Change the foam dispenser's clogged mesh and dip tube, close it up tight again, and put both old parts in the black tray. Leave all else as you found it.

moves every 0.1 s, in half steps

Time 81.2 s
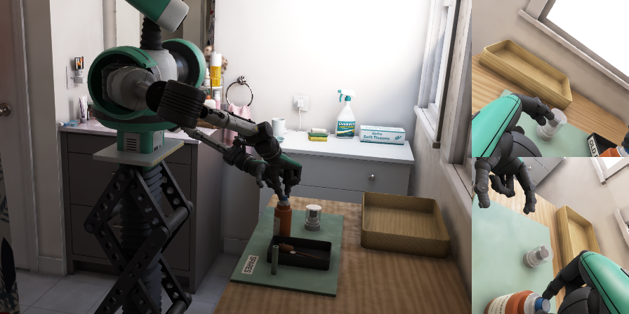C515 R542629629515598486569500572007t516529625i516557626m506545564r490543556l478541551e473552553 L538637673519533408402500480076t515499624i524408626m507407625r490460566l478460559e444603768

R498500499
hold
hold
Rt500507498i501493497 L500500500500498500500
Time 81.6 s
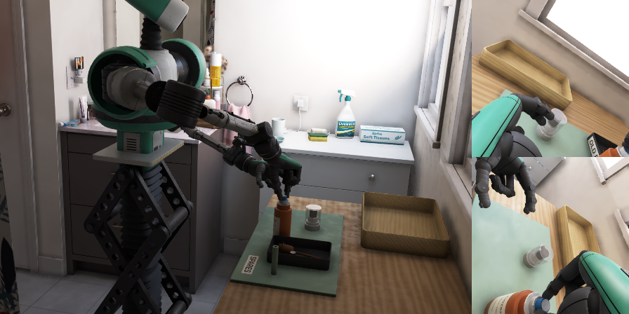C515 R542629629515598486569500572007t517529625i516557626m506545564r490543556l478541551e473552553 L538637673519533408402500480076t515499624i524408626m507407625r490460566l478460559e444603768

Rt500502499i500498499
Rt500499500i500501500
Rt500499500i500501500
Rt500498500i500502500
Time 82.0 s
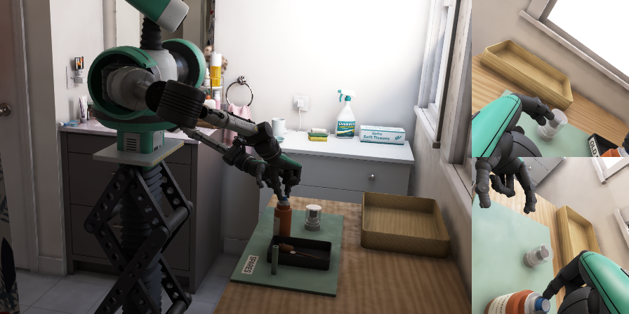C515 R542629629515598486569500572009t517527625i516559626m506545564r490543556l478541551e473552553 L538637673520533408402500479076t515499624i524408626m507407625r490460566l478460559e443604767

R500496500t500498500i500502500
R500484500t500495500i499507500m500499502r500499501l500499501
R505468504502500501500t499491500i499513499m500499505r500498504l501498503e502478501 L500500497500502500500
R520460516505500504500t499486500i499517499m500501504l500498505 L499502482
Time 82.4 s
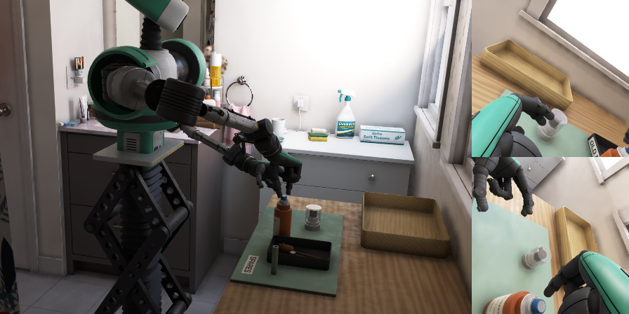C515 R542626629514598486569500572017t516522625i516565626m506544566r490542558l478540552e473550553 L538637673519533408402500480076t515499624i524408626m507407625r490460566l478460559e443603768

R540462534505500507500t499484500i499518500m500499505r500498504l500499503 L501508463e513520480
R559480552507500508500t500483500i500517500m500499505r500499505l500500502 L505514443e516534464
R571498564508500509500t500488500i500513500m500499505l501500502 L505516430e515542448
R576506568509500507500t500495500r500501503 L504516421e513542442
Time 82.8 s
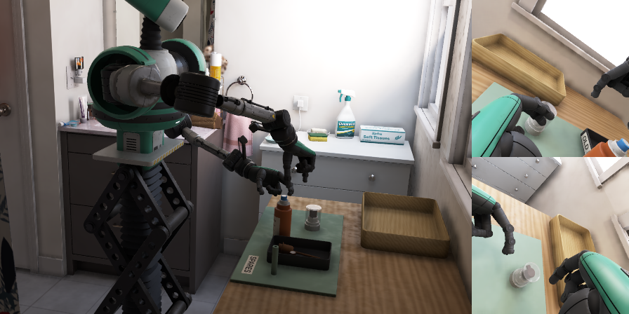C515 R553621640508599491569501572046t515503625i515587626m506543572r490540564l478539556e483548563 L538639662519533407402500480076t515499624i524408626m507407625r490460566l478460559e446610760

R575512567509500507500t500501500i500503500m500500502r500500502l500500502 L501516424e513538442
R564532558509500507500r500500502l500500502 L499510440e509526453
R549552544509500507500 L498508460e506516467
R527558524506502505500l500500502 L501502480e504508482
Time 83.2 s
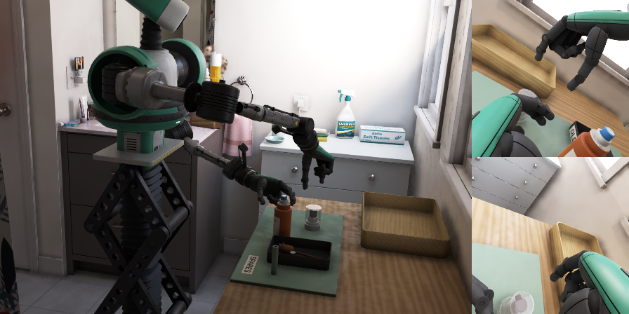C515 R567628652502600498569500573047t515504625i515590626m506543574r490540566l479539559e493556579 L539642648519533407402500480076t515499624i524408626m507407625r490460566l478460559e448616749

R509550507505502504500 Le501504496
R501530498
hold
hold
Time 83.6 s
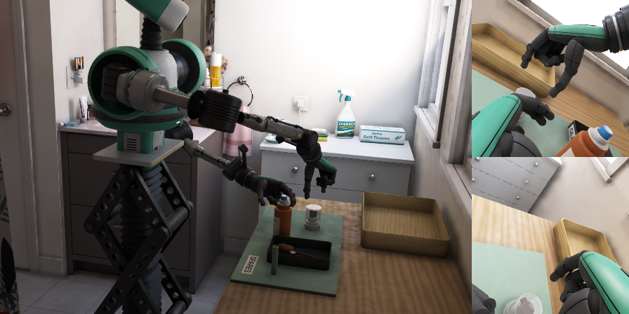C515 R568635653500600500569500572047t515504625i515590626m506543574r490540566l478539560e493560581 L539642648519533408402500480076t515499624i524408626m507407625r490460566l478460559e449617749

R500500500
hold
Rt500498500i500502500m500500504r500500501
Rt500493500i502508500m499502521r499499513l501498505
Rt500488499i504513499m498523541r498508537l501499525
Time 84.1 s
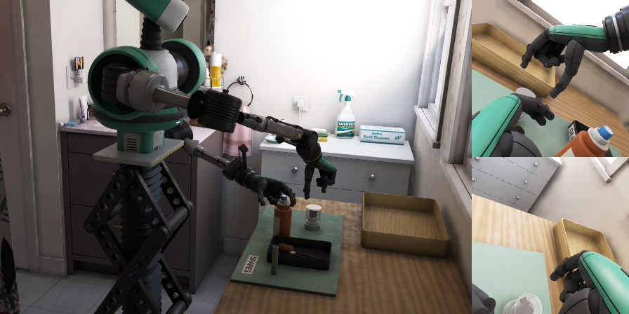C515 R568635653500600500569500572051t515502625i516592626m506543581r490539569l479539561e493560581 L539642648519533408402500480076t515499624i524408626m507407625r490460566l478460559e448617749

Rt500486498i505513498m498555544r497545553l497525546
Rm499554529r498561542l492559539
Ri502504499m500537510r499552518l490564516 L500500500
Rm500518500r501529500l496541496
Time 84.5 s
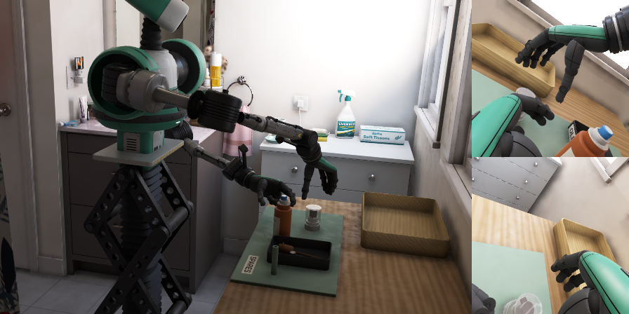C515 R568635653500600500569500572096t515489623i520605624m504598626r487594624l472588609e493560581 L539642648519533408402500480076t515499624i524408626m507407625r490460566l478460559e448617749

Rr500513497
Rl501505497
hold
Rr500501500l500501500
hold
Rl501500500
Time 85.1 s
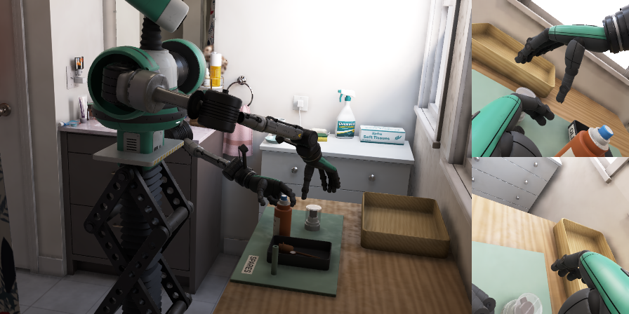C515 R568635653500600500569500572096t515488623i521606624m504606625r487607621l472604603e493560581 L539642648519533408402500480076t515499624i524408626m507407625r490460566l478460559e448617749

hold
hold
Rl500501500
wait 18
R498518499500498500500t500508501i500492501m500496500r500497500l500497501 L503516467t500496500i500502500m499503500
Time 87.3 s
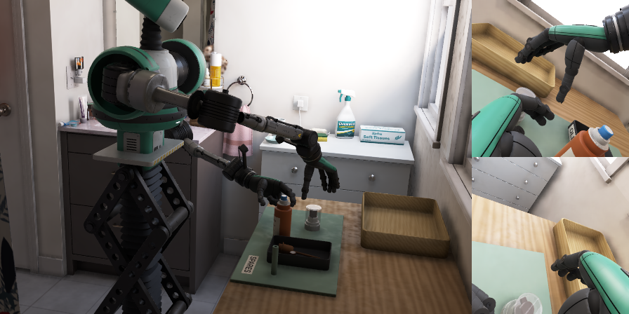C515 R568635653500600500569500572096t515488623i521606624m504606625r487607621l473603603e493560581 L539642648519533408402500480076t515499624i524408626m507407625r490460566l478460559e448617749

R498536499t500514501i500487501m500491500r500491500l500493504 L508530435498500499500t500494500i500504500m499505500
R498546499t500517501i500484501m500487500r500488500l500490505 L512530427t500494500i500504500
R498548499t500514500i500486500m500487500r500488500l500489504 L510524439t500494500i500504500m500505500
R499548502t500507500i500494500m500487500r500488500l500490503 L508518458t500495500i500505500m500505500
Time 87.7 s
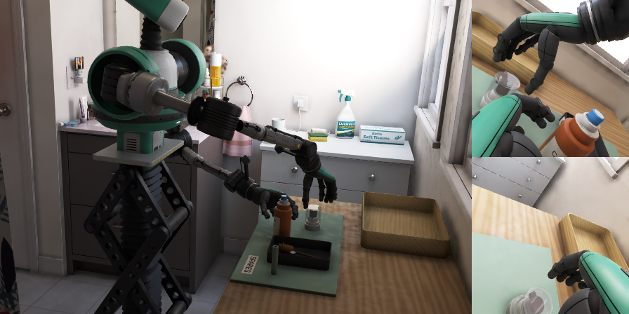C515 R568644653500600500569500573071t515505624i521589625m504593625r488595621l473592608e493566583 L541649634519532407402501480065t515492624i524412625m506412625r490460566l478460559e449622734

R499544502t500505500i500495500m500495500r500489500l500496501 L506510474t500495500m500505500e510504475
R499540502m500495500r500495500l500498500 L502504488t500495500i500505500m500505500
R499536502t500506500i500497500m500500501r500497500 Lt500496500i500505500m500505500
R499532502t500514499i500493500m500497500 Lt500496500i500505500m500505500
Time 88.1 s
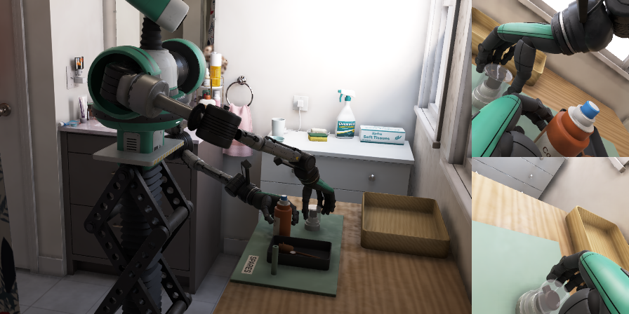C515 R568653654500600500569500573059t515510624i521584625m504586625r488586621l473586609e493572586 L541650630519532407402500480053t515487624i524418626m506419626r490460566l478460559e450622730

R498528499t500502500i500498500m500499500 L500500500t500496500i500505500m500505500
R501524498t500496500i500501500m500498499e500510510 Lt500496500i500505500m500505500
R500522500m500499500e500510510 Lt500501500i500501500m500501500
R500516500e499508507 Lt501485498i499507499m500507498r500500499l501500499
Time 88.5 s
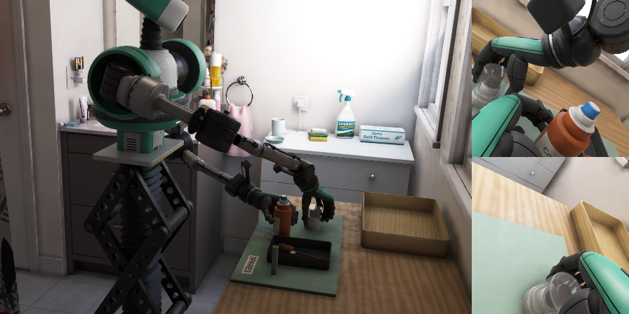C515 R568659653500600500569500573056t515512624i521583625m504584625r488585621l473586609e492575589 L541650630519532407402500480049t515486624i524422626m506422626r490460566l478460559e450622730

R500512500 L500502500t502469492i499514497m500514495r500500497l501500498
Lt504457486i498520495m500520493l501500497
Lt503460487r500500497
R500500500 Lt503459486i498522495m499521493r500500497l501500498
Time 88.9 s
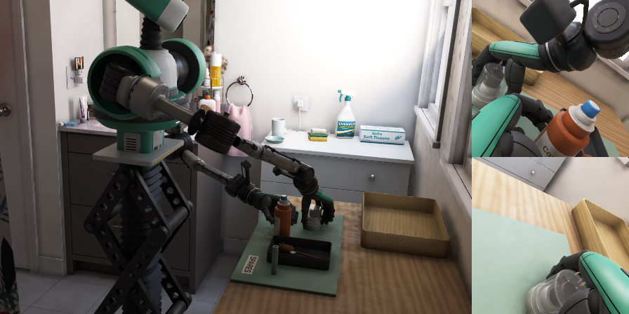C515 R568660653500600500569500573058t515511624i521583625m504584625r488585621l473586609e492576589 L541650630519532407402500480043t516482624i524424625m507424625r490460563l479460557e450622730

Ll501500498
Lt503458485r500500497l500500498
Ll500500498
Rt500503500i500497500m500497500r500497500l500497500 Lr500499497l500500498
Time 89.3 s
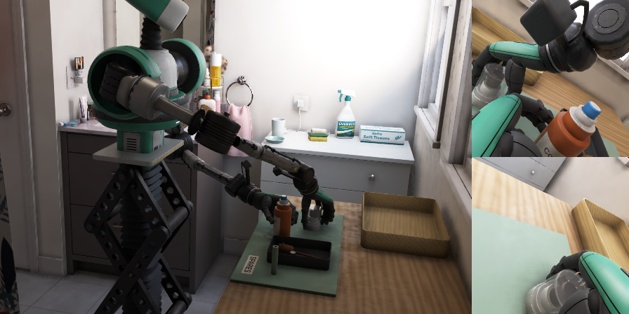C515 R568660653500600500569500573058t515511624i521583625m504584625r488585621l473586609e492576589 L542650631519532407402500480044t516483624i524424625m506424625r490460560l479460554e451622730

R500500500500498500500t500506500i500495500m500495500r500495500l500495500
R500500500500496500500i500495500m500495500r500495500l500495500 Lm499521494r500499498l500499498
Rt500505500i500495500m500495500r500495500l500496500
R502498501t500504500i500495500m500495500r500495500l500495500
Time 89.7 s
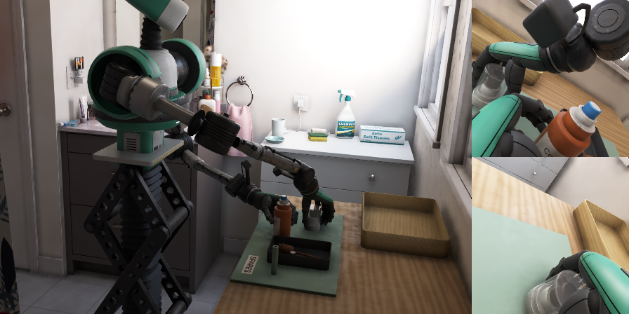C515 R568661653500600500567500574046t515517624i521577625m504578625r488578621l473580609e492576590 L542650631519532407402500480045t516483624i524423625m506424625r490459557l478459552e451622730

Ri500495500m500495500r500495500 Lr500499499l500499499
Rt500499500i500501500m500495500r500495500l500495500
R500500500500502500500m500495500r500495500l500495500
Rt500506500i500497500m500499500r500496500 Lr499499499
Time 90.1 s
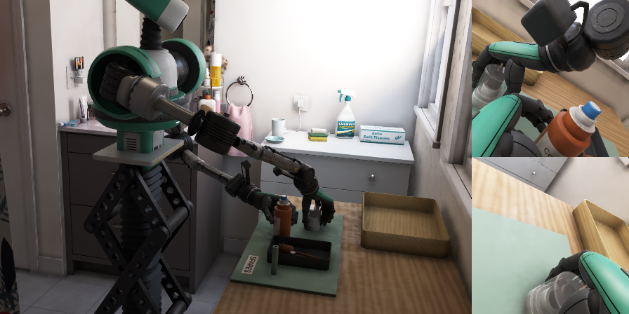C515 R568661654500600500568500573045t515515624i521577625m504573626r488572621l473574609e492576590 L542650631519532407402501480045t516483624i524423625m506424625r490458556l478458551e451622730

Rt501522496i500489498m500497498r500497500
Rt502534491i500482497m500494498
Rt503535489i500481496m500491497
R500494500t503534489i499479495m500488497r500499500l500499500
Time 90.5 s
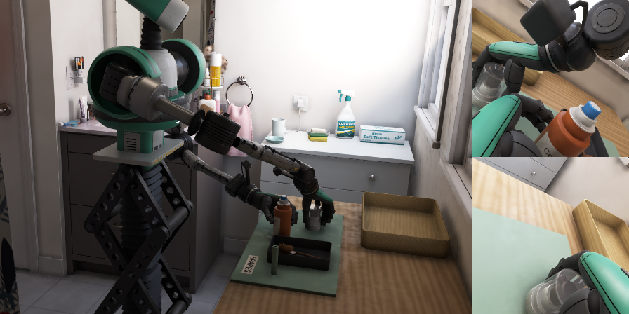C515 R568660654500600500568500573040t515521624i521576625m504575625r488570621l473572609e492576590 L542650631519532407402501480045t516483624i524423625m506424625r490458556l478458551e451622730

R500474500i499478495m500487497r500498500l500498500
R501448498500498500500
R501422498500496500500
R500404500500494500500e504446470
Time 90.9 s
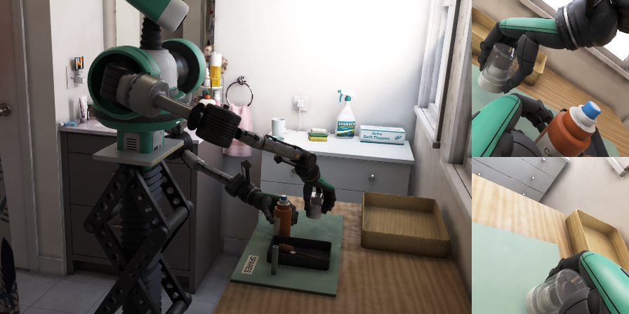C515 R568647654500600500567500575040t515521624i521576625m503575626r488568621l473571609e493570586 L542650631519532407402501480045t516483624i524423625m506424625r490458556l478458551e451622730

R500398500500492500500e504442472
R498398499500492500500e500448474
R492402491502492501500e494452469
R481410479502494501500
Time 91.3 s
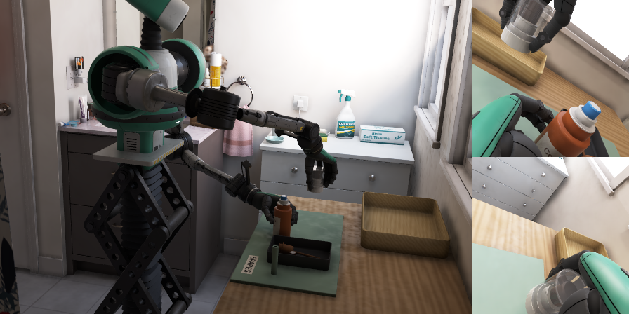C515 R567626652501600500562499578040t515521624i521576625m503575626r488568621l473571609e492558579 L542650631519532407402500480045t516483624i524424625m506424625r490458556l478458551e451622730

R457442458499494502500
R436470439499492502500
R428488430502492501500
R428494427502494501500
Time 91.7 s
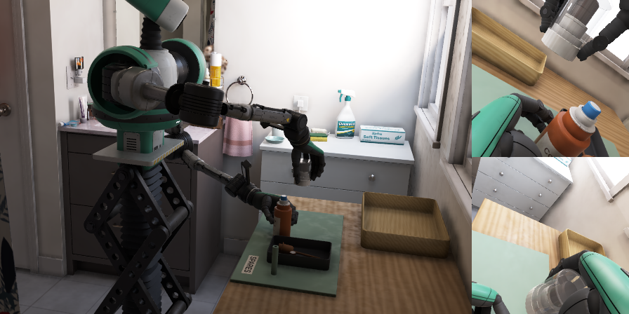C515 R553619640501600500558499581040t515521624i521576625m503575626r488568621l473571609e483554564 L542650630519532407402501480045t516483624i524423625m506424625r490458556l478458551e451622730

R429500431500494503500e437494435
R434506438499494502500e438492443
R455524457499496502500
R476544476500498503500
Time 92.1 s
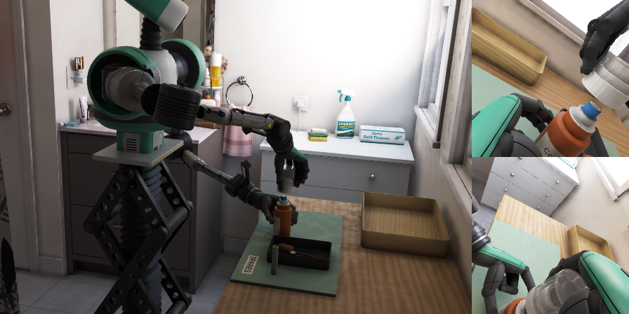C515 R541622628501600500555500583040t515521624i521576625m503575626r488568621l473571609e471553552 L541650631519532407402501480045t516483624i524423625m506424625r490458556l478458551e451623730

R493548492
R500544497
R500526500
hold
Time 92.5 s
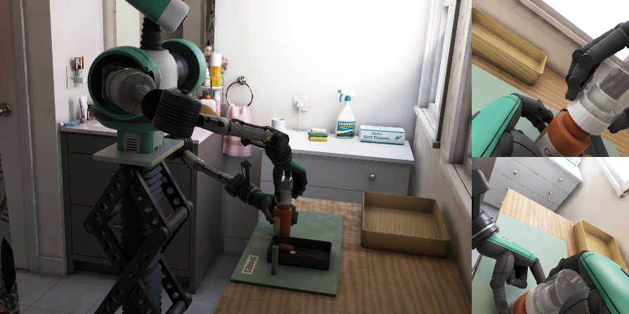C515 R541630628500600500555500583040t515521624i521576625m503575626r488568621l473571609e470557552 L541650630519532407402501480045t516483624i524424625m506424625r490458556l478458551e451623730

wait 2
R500500500
R501502498501500498500 Lt502457484m500520494r500499500
R501504498
R501506498
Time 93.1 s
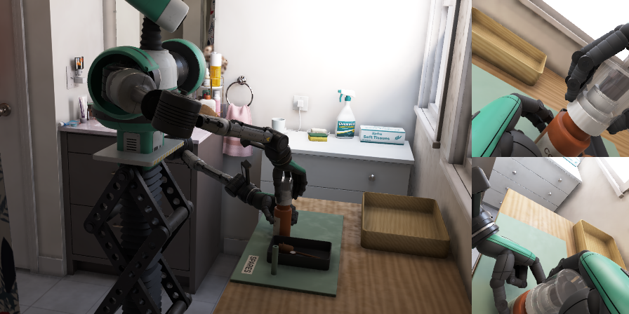C515 R541630628501600501555499583040t515521624i521576625m503575626r488568621l473571609e470557552 L541650630519532407402500480044t515483624i524423625m506424625r490457556l478458551e451623730

R500506500
R500508500
R500508500
R500506500
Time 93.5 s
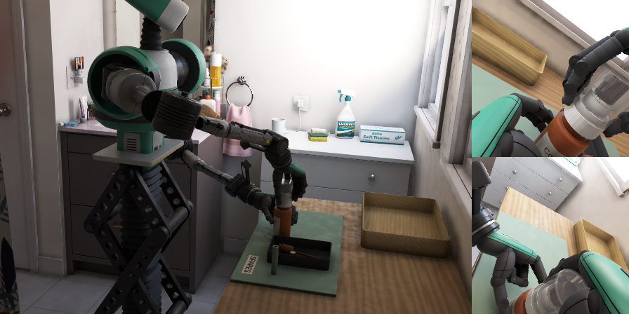C515 R541632628501600501555499583040t515521624i521576625m503574626r488568621l473571609e470558552 L541650630519532407402500480044t515483624i524423625m506424625r490457556l478458551e451623730

R500502500500504500500
R500504500500514500500
R499504502497534500500
R497504500499554502500
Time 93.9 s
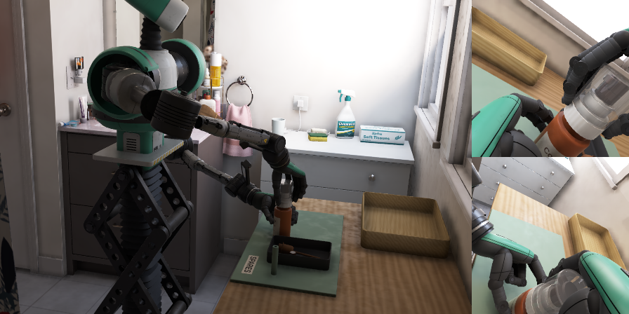C515 R541632628501600500565499576040t515520624i521576625m503574626r488568621l473571609e470557552 L541650630519532407402500480044t515483624i524423625m506423625r490457556l478458551e451623730

R499504502500564500500
R499504502500572500500
R499504502500584500500
R502504501500596500500
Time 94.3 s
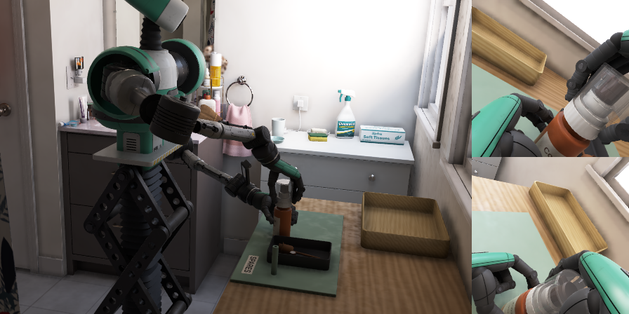C515 R541632628501600500595499532040t514521624i521576625m503575626r488568621l473571609e470562552 L541650630519532407402500480044t515483624i524423625m506423625r490457556l478458551e451623730

R502504501499606502500
R502504501499612502500e556542565
R502502501498614499500
R502502501497616500500e558538587
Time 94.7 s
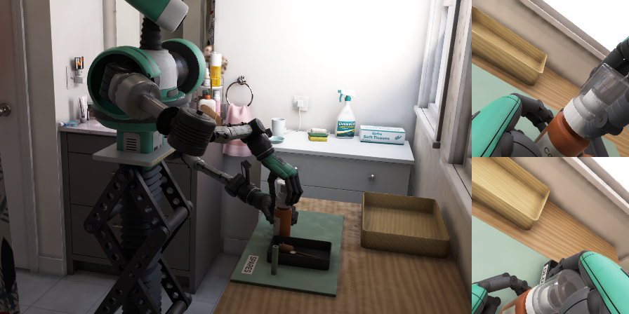C515 R541632628501600500589499454040t514520624i521576625m503574626r488568621l473571609e480571564 L541650630519532407402500480044t515483624i524423625m506423625r490457556l478458551e451623730

R502502501499616502500
R502502501499604502500e545518584
R500502500499564502500t505533490m502487496
hold
